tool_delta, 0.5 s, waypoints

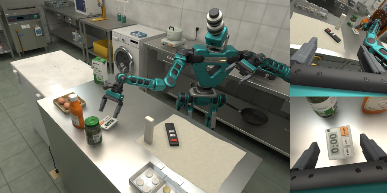R -184 712 905, -33 79 -52, -84 0 54, 94. L 516 509 1008, -81 28 -51, -58 -27 77, 94. Camera 789, 2 55 83, 100 -3 0

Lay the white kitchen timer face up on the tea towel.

R480498554499500501500 L500500500
